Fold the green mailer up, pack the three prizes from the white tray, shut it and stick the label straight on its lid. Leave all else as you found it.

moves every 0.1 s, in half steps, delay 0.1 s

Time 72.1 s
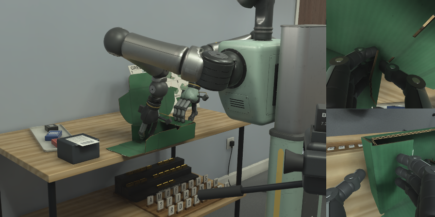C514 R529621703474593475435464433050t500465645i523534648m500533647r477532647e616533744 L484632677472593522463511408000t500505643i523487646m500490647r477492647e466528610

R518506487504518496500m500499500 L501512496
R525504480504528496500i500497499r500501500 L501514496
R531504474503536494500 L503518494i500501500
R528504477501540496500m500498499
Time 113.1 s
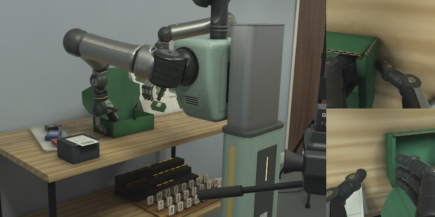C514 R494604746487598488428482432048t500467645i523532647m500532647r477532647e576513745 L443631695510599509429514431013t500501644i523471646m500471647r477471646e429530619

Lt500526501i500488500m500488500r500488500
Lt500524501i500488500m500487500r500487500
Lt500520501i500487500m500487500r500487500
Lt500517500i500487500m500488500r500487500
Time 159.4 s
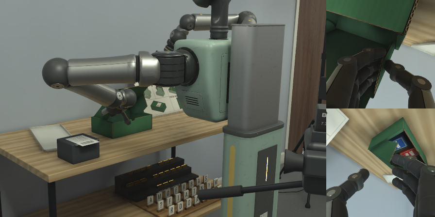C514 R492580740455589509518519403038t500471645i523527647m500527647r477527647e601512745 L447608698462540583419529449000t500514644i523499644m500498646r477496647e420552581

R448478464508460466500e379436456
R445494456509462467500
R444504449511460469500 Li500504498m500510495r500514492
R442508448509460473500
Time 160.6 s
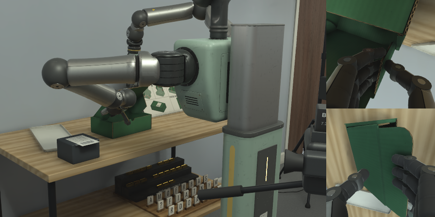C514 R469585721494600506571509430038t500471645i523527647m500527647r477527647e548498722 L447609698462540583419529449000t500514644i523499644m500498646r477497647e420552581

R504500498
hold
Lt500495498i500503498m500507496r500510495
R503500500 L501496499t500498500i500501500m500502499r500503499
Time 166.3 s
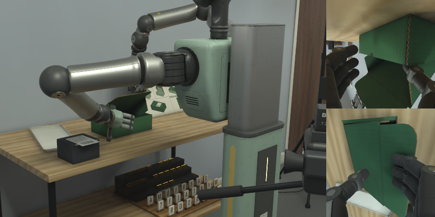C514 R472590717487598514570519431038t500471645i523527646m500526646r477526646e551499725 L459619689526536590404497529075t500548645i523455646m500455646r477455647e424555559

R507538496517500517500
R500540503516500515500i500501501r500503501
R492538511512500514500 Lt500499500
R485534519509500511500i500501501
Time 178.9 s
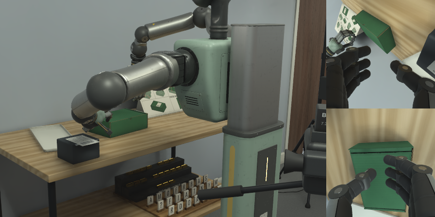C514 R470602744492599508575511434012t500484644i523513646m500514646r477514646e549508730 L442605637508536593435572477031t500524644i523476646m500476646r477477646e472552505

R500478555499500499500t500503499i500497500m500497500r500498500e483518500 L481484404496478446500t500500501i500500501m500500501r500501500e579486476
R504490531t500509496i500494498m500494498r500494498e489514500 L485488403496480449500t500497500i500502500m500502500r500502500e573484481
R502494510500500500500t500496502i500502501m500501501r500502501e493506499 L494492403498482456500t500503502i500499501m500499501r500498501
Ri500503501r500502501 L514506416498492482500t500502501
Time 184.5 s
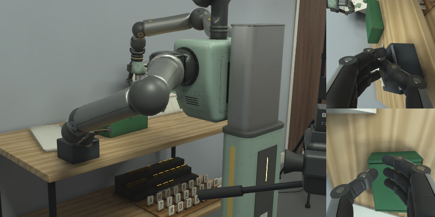C514 R470597755493600506575509434008t500486644i523512646m500512647r477512647e546510730 L440607609506527596506596473000t500507644i523500644m500493647r477496645e496553499

L501442554522496485500
L495462584515498493500
L491482602
L490490606500498500500e409532526
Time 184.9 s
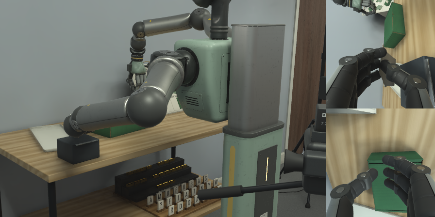C514 R470597755493600506575509434008t500486644i523512646m500512647r477512647e546510730 L439597622506513599515598486000t500507644i523500644m500493647r477496645e495560499

L490490606500496500500e403528535
L490490606e384500544
L490492606e361462558
L490494606499496501500e353440578
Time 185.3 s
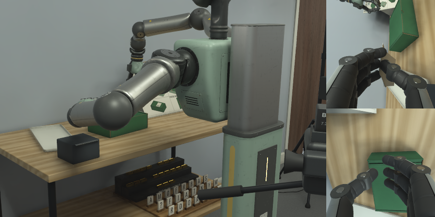C514 R470597755493600506575509434008t500486644i523512646m500512647r477512647e546510730 L436595646505513599515598486000t500507644i523500644m500493647r477496645e473565507

L491496608e359440595
L497498608
L501500609500498503500r500502499e392468618
Re496506499 L507500609500496503500e412492615
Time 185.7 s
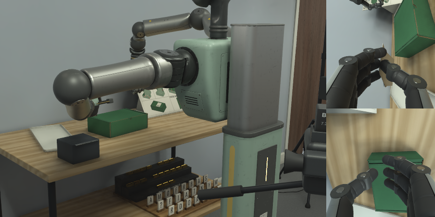C514 R470597755493600506575509434008t500486644i523512646m500512647r477512647e546510730 L435594669504513599514598486000t500507644i523500644m500493647r477496645e444553525

L514502610e428506616
L525502610e439512619
L536500607501498501500
L549502597501496501500
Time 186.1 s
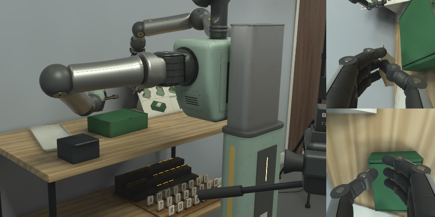C514 R470597755493600506575509434008t500486644i523512646m500512647r477512647e547510730 L438594693503512599514598487000t500507644i523500644m500493647r477496645e428553550

L561502589
L574502582500498503500t500496499m500508497e480518614
L578504575499498501500e488518611
L571512562499498499500e496522596
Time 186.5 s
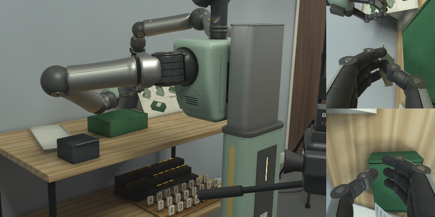C514 R470597755493600506575509434008t500486644i523512646m500512647r477512647e547510730 L452595712501512599513598488000t500507644i523500644m500494647r477496645e421557573

L558522547496498496500e503526578
L536528523494498494500e504520548
L516530504494498494500e502510518
L504520496496500496500
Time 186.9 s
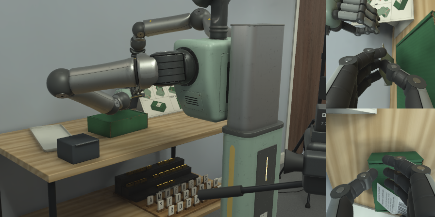C514 R470597756493600506575509434008t500486644i523512646m500512647r477512647e547510730 L462600721500515599517597485000t500507644i523500644m500494647r477497644e421561589

hold
hold
hold
hold
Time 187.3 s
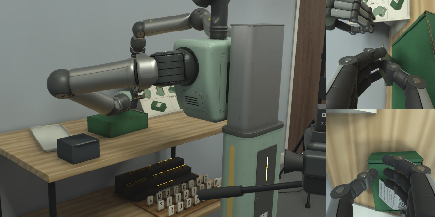C514 R470597755493600506575509434008t500486644i523512646m500512647r477512647e547510730 L462602721500516599518597484000t500507644i523500644m500494647r477497644e421562590

L503502500496500496500
L504508498491500489500
L504514498487500485500
L504518498484500482500
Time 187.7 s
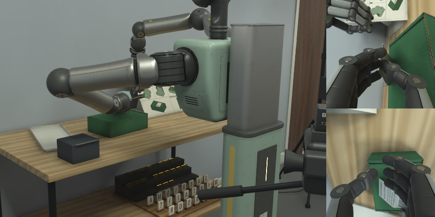C514 R470597755493600506575509434008t500486644i523512646m500512647r477512647e547510730 L462603721501521598523595480000t500507644i523500644m500494647r477497644e421561590

L504520498483500481500
L506518497483500481500
L506514500485500483500
L506512500490502487500
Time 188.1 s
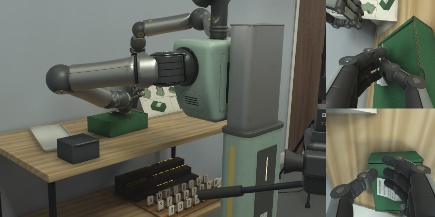C514 R470597755493600506575509434008t500486644i523512646m500512647r477512647e547510730 L463608720504532595536588468000t500507644i523500644m500494647r477497644e421558590

L504506498493502493500
hold
L501498499500500500500
hold
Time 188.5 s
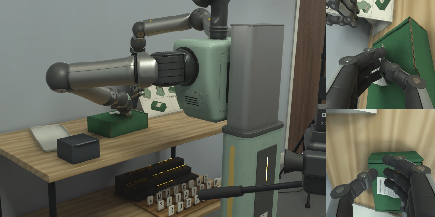C514 R470597755493600506575509434008t500486644i523512646m500512647r477512647e547510730 L463609720507536593540584464000t500507644i523500644m500494647r477497644e421556590

hold
L503498506500490500500i500501500m500509496r500502499e502502518
L504498510500482500500e504506531
L507498507500486500500e502504521
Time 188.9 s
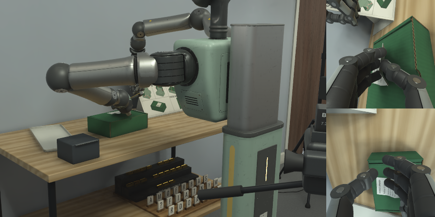C514 R470597755493600506575509434008t500486644i523512646m500512647r477512647e547510730 L463609721502536593542584467000t500507644i523500644m500494647r477497644e421557591

hold
hold
L501500499
R500500497
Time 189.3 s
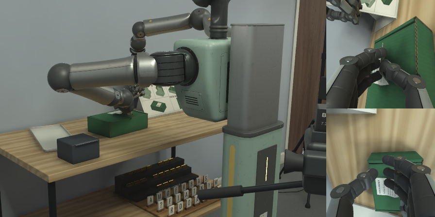C514 R470597755493600506575509434008t500486644i523512646m500512647r477512647e547510730 L463609722498536593543584469000t500507644i523501644m500494647r477497644e421557594

R484506490
R466514478501500501500
R444522466
R433526460503500503500
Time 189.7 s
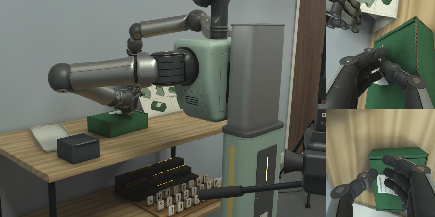C514 R465599753493600506575509434008t500486644i523512646m500512647r477512647e543511728 L464610722498536593543584469000t500507644i523501644m500494647r477498644e421557594

R433528458
R437530459503502503500
R451532464
R467536468
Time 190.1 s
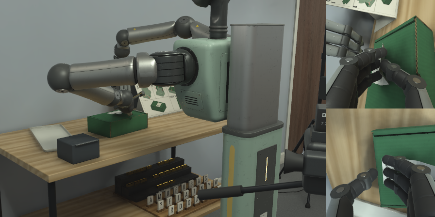C514 R450606744492599508574511434008t500486644i523512646m500512647r477512647e530519719 L463610722498536593543584469000t500507644i523501644m500494647r477498644e421557594

R480536472
R490534476
R497528486
R503520494
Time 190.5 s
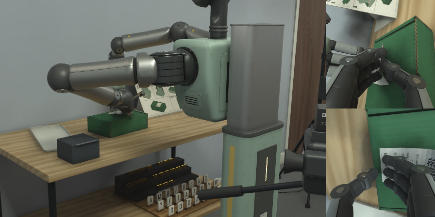C514 R445614738492599508574512434008t500486644i523512646m500512647r477512647e524525715 L463610722498536593543584469000t500507644i523501644m500494647r477498644e421557594

R507516498
R507514498
R506514500
R504516498
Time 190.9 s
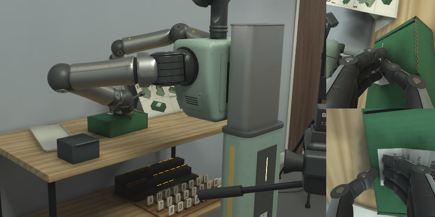C514 R445617738491599508574512434006t500486644i523511646m500510646r477511646e524526716 L463609721498536593543584469000t500508644i523501644m500494647r477497644e421557594

hold
Ri500503502m500504502r500504502
R506514500i500504502m500505502
Ri500505503r500505503
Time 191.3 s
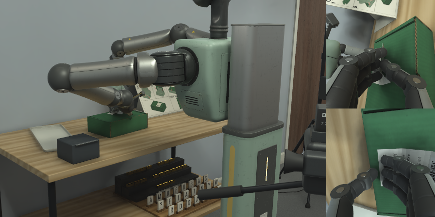C514 R445617738491599508574512434005t500486644i523509645m500509645r477509645e524527716 L463610721498536593543584469000t500508644i523501644m500494647r477498644e421557594

Rm500506503r500506503 Lt500497499m500507497r500501500
Ri500506503m500507503r500507503 Lt500499499m500502499r500501500
Ri500506503m500507503 Lt500501500m500499500r500499500
Ri500507503m500508503r500508503 Li500499500
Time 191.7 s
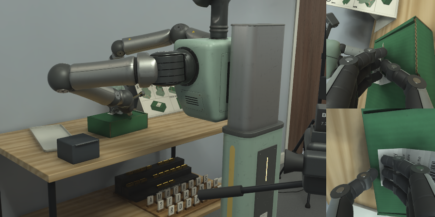C514 R445617738491599508574512434005t500486644i523510645m500509645r477509645e524527716 L463610721498536593543584469000t500508644i523501644m500494647r477498644e421557594

Lt500501500i500498500m500499500r500498500
R506514497500498500500m500509503r500508503 Lt500501500m500499500r500498500
Ri500508504r500509504 Lt500504500i500496500m500497500r500496500
Rm500509504 Lt500508500i500490501m500492500r500492501
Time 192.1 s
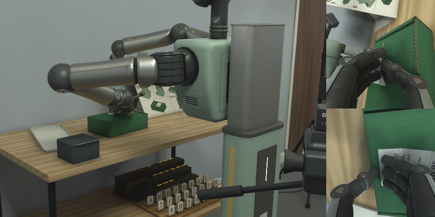C514 R445617738491599509574513434006t500486644i523510646m500510646r477510646e524527716 L463610721498536593543584469000t500509645i523499644m500492647r477496644e421557594

Rm500509504r500509504 Lt500514500i500485502m500490499r500487502
Ri500508503r500510503 Lt500515500i500485502m500491499r500488502
Ri500508503m500509503 Lt500514500
Lt500510500r500496501
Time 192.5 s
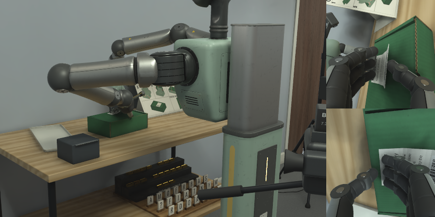C514 R445617738490599509574513434007t500486644i523511647m500511646r477511647e524527716 L463609721498536593543584469021t500521644i523485646m500483646r477484646e421557594

Ri500509503
Rr500509503 Li500499500
Rm500509503 Lt500501500i500499500
Lt500499501
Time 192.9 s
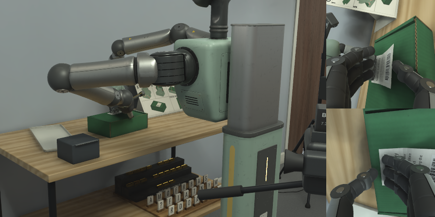C514 R445617738490599509574513434008t500486645i523511647m500512647r477512647e524527716 L463609721498536593543584469030t500528644i523482646m500481646r477481647e421557594

Ri500509503 Lt500497501
Lt500496501
Ri500510503m500509503 Lt500496500
L503500503t500496500
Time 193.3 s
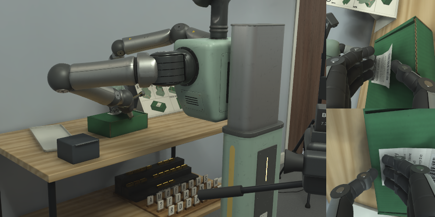C514 R445617738490599509574513434008t500486645i523511647m500512647r477512647e524527716 L463609721498536593543584469027t500525645i523481646m500481646r477481647e421557594

L502500504t500497500
Lt500497500
Rm500509503
Ri500510503
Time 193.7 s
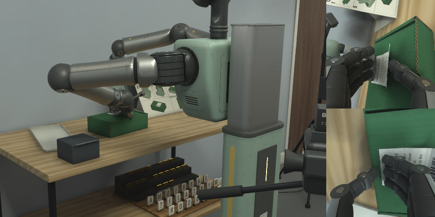C514 R445617738490599509574513434008t500486645i523512647m500512647r477512647e524526716 L463610722498536593543584469023t500521645i523481646m500481646r477481647e421557594

hold
Lt500500501
L503498500
L504498498t500501501
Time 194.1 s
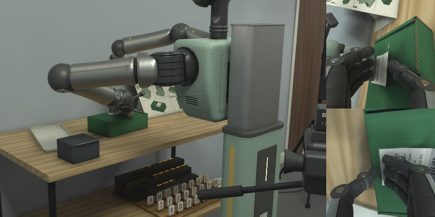C514 R445617738490599509574513434008t500486645i523512647m500512647r477512647e524526716 L463610722498536593543584469022t500520645i523481646m500481646r477481647e421557594

Ri500510503 L508500497
Rr500508503 L510500496
L510500496
L508500494
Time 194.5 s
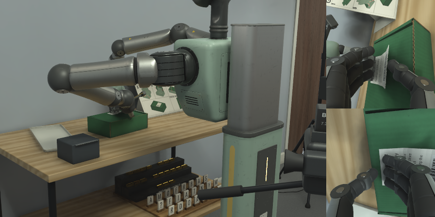C514 R445617738490599509574513434008t500486645i523512647m500512647r477512647e524526716 L465609721498536593543584469022t500521646i523481646m500481646r477481647e421558594

Rm500509503 L508500494t500500499
L508500494
hold
hold
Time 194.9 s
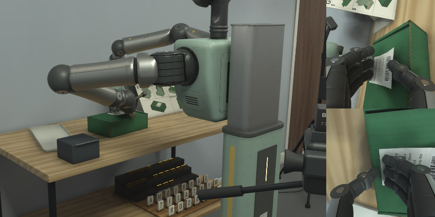C514 R445617738490599509574513434008t500486645i523512647m500512647r477512647e524526716 L466610719498536593543584469022t500521645i523481646m500481646r477481647e421558593

Rr500507503
hold
hold
hold
L510498493
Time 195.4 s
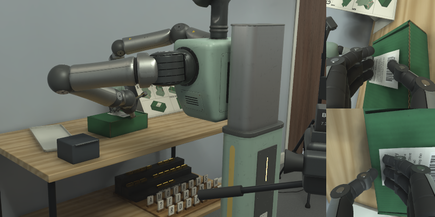C514 R445617738490599509574513434008t500486645i523512647m500512647r477512647e524526716 L466610719498536593543584469022t500521645i523481646m500481646r477481647e421558593

L519496485
L526496475499502501500e498494493
L523494464496506504500
L491494455486516512500
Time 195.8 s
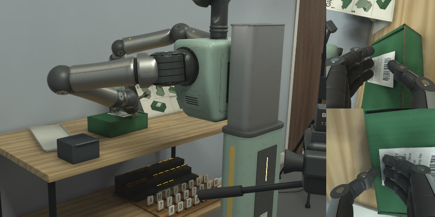C514 R445617738490599509574513434008t500486645i523512647m500512647r477512647e524526716 L469609716499536593543585468022t500521645i523481646m500481646r477481647e421558592

L455494446479528519500
L436494442474534522500
L432494441471536522500e506434433
L432494444471536522500e509442450
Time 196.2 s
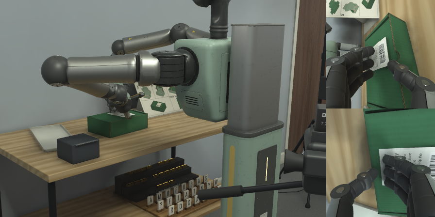C514 R445617738490599509574513434008t500486645i523512647m500512647r477512647e524527716 L462608705509548587525583451022t500521645i523481646m500481646r477481647e420548578

L432498446469538523500e508452466
L438508463468540525500e504456510
Rr500507502 L446518487467542526500
L458528512465542528500
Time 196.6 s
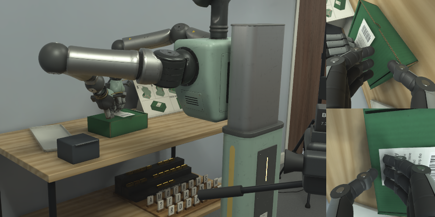C514 R445617738490599509574513434008t500486645i523513647m500512647r477512647e524527716 L448609693521568570495572431022t500521645i523481646m500481646r477481647e422537571

L469534526468540528500
L479534525474532522500
Ri500508502 L486532517482522516500
Rm500508502 L495528509490512507500
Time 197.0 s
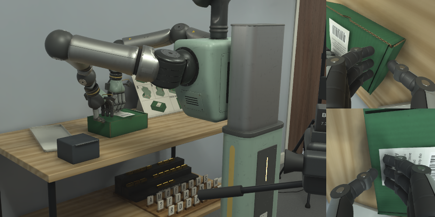C514 R445617738490599509574513434009t500486645i523513647m500513647r477512647e524526716 L441616696524586546462552423022t500521645i523481646m500481646r477481647e422529590

L499526501
Ri500507503 L500520500499500501500
L500524500e500504511
Rm500507503 L500524500
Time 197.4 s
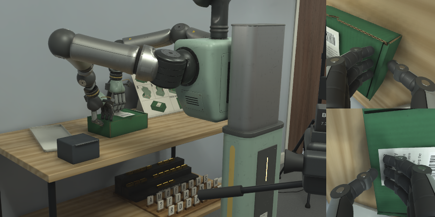C514 R445617738490599509574513434009t500486645i523513646m500513646r477512646e524527716 L440619697523588542456548424023t500521645i523481646m500480646r477481646e423529595

L500524500
hold
Lm500502501r500501502
R507516498i500507503 Li500501501
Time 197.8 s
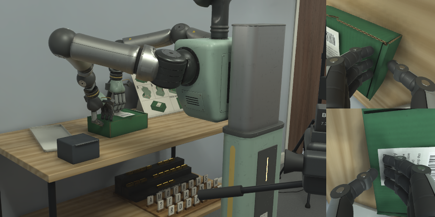C514 R445617738490599509574513434009t500486645i523512647m500513647r477512647e524527716 L440620697523587543456549425023t500521645i523480646m500480646r477480646e423529595

R514516497m500506503
R521516492 Li500502501r500501502
R532514484r500506503
R543514475 Lm500503500
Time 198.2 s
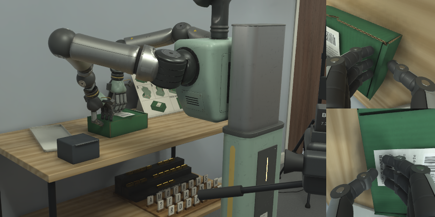C514 R448617737490599509574513434008t500486645i523512647m500511647r477512647e526526718 L440620697524587543456549425023t500521645i523480647m500480647r477481646e423529595

R547516468
R549516464
R550516462e532486525 Li500501500r500500502
R546516464i500509503m500509503
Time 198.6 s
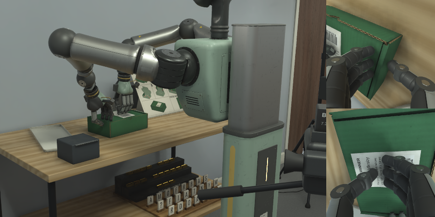C514 R456617730490599509574513434007t500486645i523511647m500511647r477511647e533522725 L440619697524587543456549425022t500521645i523481647m500481647r477481646e423529595

R533516465
R519514468
R498514484m500508502r500508502
R479514502m500508502
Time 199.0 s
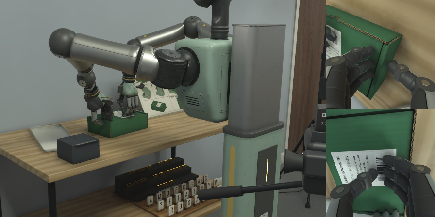C514 R462617724490599509574513434008t500486645i523513647m500512647r477512647e537519727 L440619697523587543456549425022t500521645i523481647m500481647r477481646e423529595

R465514516
R458514529i500504501r500503501 Li500501500r500499502
R456516538i500500501m500500501
R456516543i500498500m500498500r500498500
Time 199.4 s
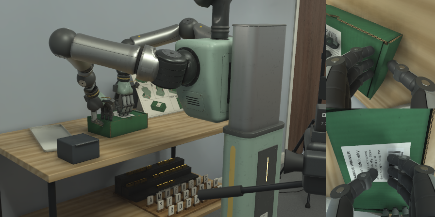C514 R455616727492599508574511434016t500486645i523520648m500520648r477519648e532521723 L440619697523587543456549425023t500521645i523481647m500481647r477481647e423529595

R454518545i500493499m500493499r500496499
R456518543i500492498m500491498r500494498
R463516536i500492498m500491498r500495498 Lm500503499
R472514529i500493499m500492499r500496499 Li500502499
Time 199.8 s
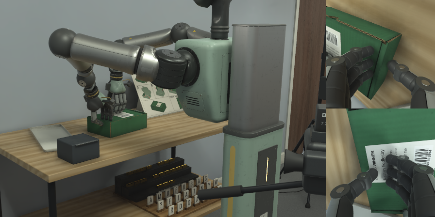C514 R446617735492599508574511434012t500486645i523516647m500516647r477514647e524526716 L439619697523587544456549425023t500521645i523480647m500480647r477481647e423529595

R485514519i500495499m500494499r500497499
R495512509 Lm500504499
Ri500498500
Ri500499501
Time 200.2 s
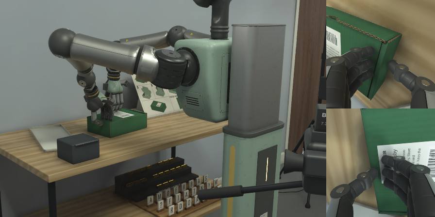C514 R443617737491599508574512434006t500486645i523510646m500509646r477511646e521529712 L439619697523587544456549425023t500521645i523481647m500480647r477481647e423529595

R499508504t500498500i500502501m500503501r500502501 Lt500502500i500500499m500502499r500497502
R500496506500498500500t500494500i500508501m500508501r500507501 L503516500493498499500t500506500i500496499m500497499r500493501
R502478507500496500500t500491500i500513501m500513501r500512501 L503508500t500509500i500491499m500493499r500488501
R507454510t500489501i500515501m500515501r500514501 L504494501t500511500i500487500m500488499r500484501
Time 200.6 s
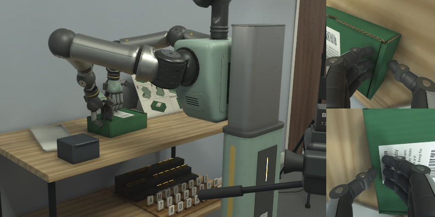C514 R443616738491599508575512435012t500484645i523513646m500513646r477514646e521529712 L439620697523587543457549424028t500523645i523479646m500478646r477478646e423529595

R517438514501498501500t500488500i500513500m500513500r500513500 L504476501496498499500t500512500i500487501m500484500r500481501
R544436520500498500500t500487500i500512500m500512500r500511500 L503456497t500512500i500488501m500485500
R571440529t500487500i500511500m500511500r500511500 L501446490499498501500t500513500i500488501m500488501r500491499
R586446535499500499500t500487500i500512500m500512500r500511500 L495440482t500510500i500491500e505470477
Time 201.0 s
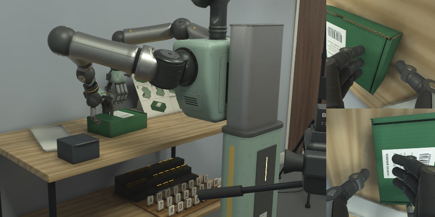C514 R448604742491599508576512436041t500471645i523529647m500529647r477529647e526521715 L439614697523588541458547423056t500536645i523464647m500463646r477459648e423527594

R587452536497500497500t500487500i500512500m500512500r500512500 L489434473e506468467
R584454536t500490500i500509500m500509500r500509500 L484432468e506472462
R583454535497500497500r500506500 L484434468m500499500e506476464
R573460528 L488444472e506480473
